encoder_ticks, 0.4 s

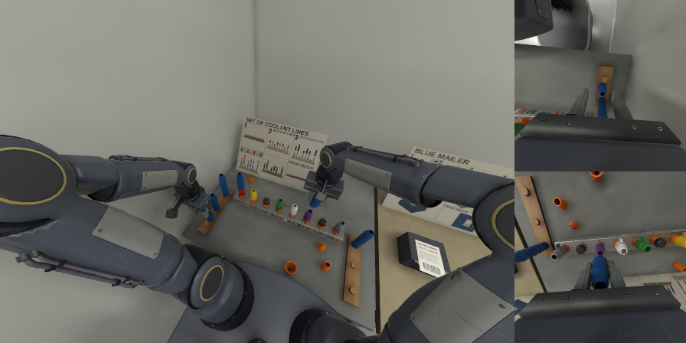R joints -26 34 5 97 -23 62 44, 431 -29 203, 0 0 -100, 0 100 0, 29. L joints 1 -6 -29 134 -29 44 -10, 242 356 151, 0 0 -100, -1 100 0, 42. Torso joints 581. Base. Camera 43 33 742, 60 26 -75, 40 -92 0
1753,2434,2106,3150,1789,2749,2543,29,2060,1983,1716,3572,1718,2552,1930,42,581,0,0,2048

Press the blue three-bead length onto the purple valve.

1760,2477,2091,3184,1770,2671,2557,0,2060,1983,1716,3572,1718,2552,1930,42,581,0,0,2048
